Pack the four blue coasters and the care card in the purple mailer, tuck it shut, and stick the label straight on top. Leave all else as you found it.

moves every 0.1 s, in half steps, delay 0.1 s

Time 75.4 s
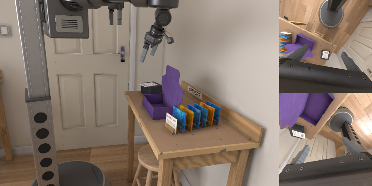C518 R512541509473592529461517409110e521476426 L467502547500600500452500588110e450416605

R513484523493442471500e529436574
R517484516492446473500e520434565
R518486509491452475500e512438554
R520484504490458476500e506440553
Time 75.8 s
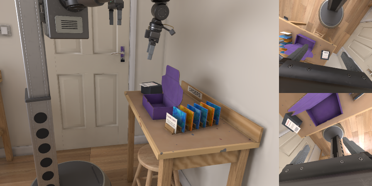C518 R515538513483597515506516401110e528463442 L467502547500600500452500588110e450416605

R521484502490464481500e502446547
R521482500491468484500e499452536
R517484498490474485500e498458529
R515488497490480488500e498466526
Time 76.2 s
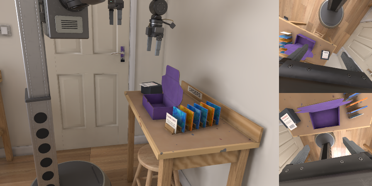C518 R520534514494600504533506406110e528451451 L467502547500600500452500588110e450416605

R511490497493486492500e498476517
R507494499497492494500e498486508
R503498499
hold
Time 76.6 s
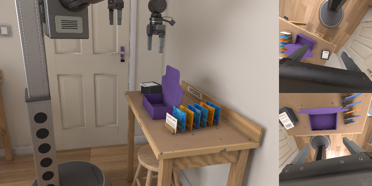C518 R522533513500600500542500409110e528446455 L467502547500600500452500588110e450416605

hold
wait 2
B500500498
B500500493
B500500485
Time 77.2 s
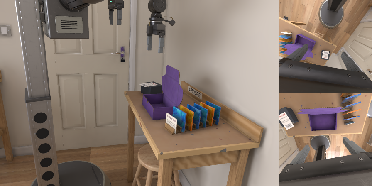C518 R522532513500600500542500409110e528446455 L467502547500600500452500588110e450416605

B500500478
B500500471
R500500496 B500500465
B500500459
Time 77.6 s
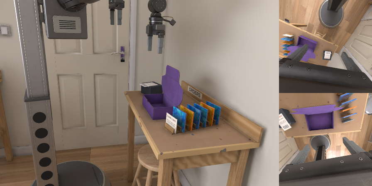C518 R521532505500600500536500407110e523446447 L468502542500600500457500590110e454416601

B500500453
L499500497 B500500447
L499500497 B500500443
B500500438
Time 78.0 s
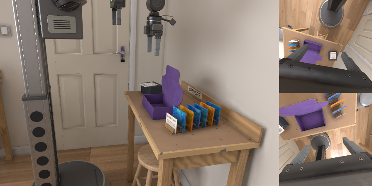C518 R518533487500600500523500403110e512446429 L471502531500600500470500595110e465416591

R499498497 B500500433
B500500429
B500500425
B500500422
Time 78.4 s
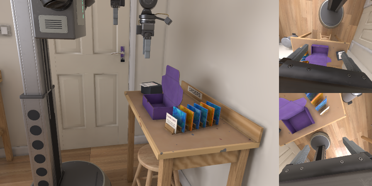C518 R509532463500600500503500400110e491446407 L471502515500600500490500599110e477416576

B500500420
B500500417
B500500416
B500500416
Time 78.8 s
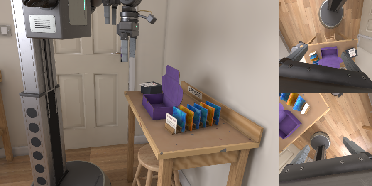C518 R491532436500600500479500402110e461446387 L467502496500600500514500599110e488416553

B500500415
B500500415
B500500415
B500500418
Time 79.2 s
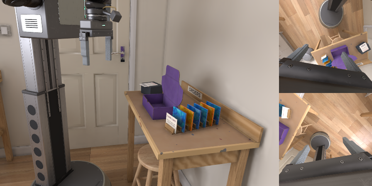C518 R466532414500600500455500411110e424446374 L459502478500600500539500592110e493416528

R499500502 B500500418
B500500421
B500500425
B500500429
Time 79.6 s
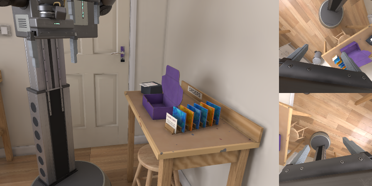C518 R438532399500600500435500424110e388446370 L446502463500600500560500580110e492416503

B500500432
B500500435
B500500441
B500500447
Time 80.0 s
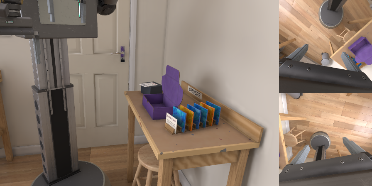C518 R412532392500600500420500440110e357446374 L433502453500600500575500566110e486416483

B500500453
R504498502 B500500459
B500500465
B500500471
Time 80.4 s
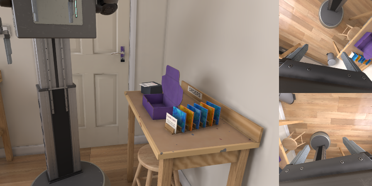C518 R392532391500600500412500452110e335446381 L422502448500600500584500554110e479416469

R502500501 B500500477
B500500483
R503500499 L502500501 B500500491
B502500497
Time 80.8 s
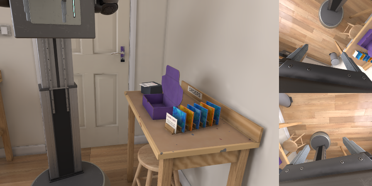C518 R383532391500600500409500458110e326446386 L417502446500600500588500548110e475416463

R504500502 B509500500
L504500500 B521500500
B534500500
B545500500
